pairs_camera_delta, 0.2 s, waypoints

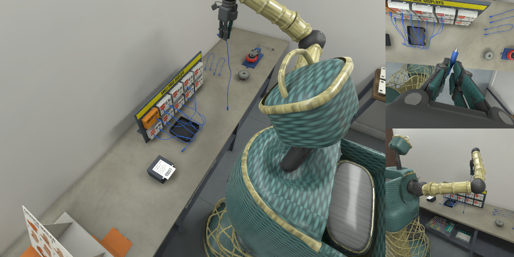R 168 -496 1027, 0 56 83, 70 -59 40, 11. Base. Camera 1912, -4 -59 -81

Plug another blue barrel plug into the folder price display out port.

position x=-1 y=+0 z=-1 grip=-11 | base forward=+0 left=+0 turn_left=+0.0
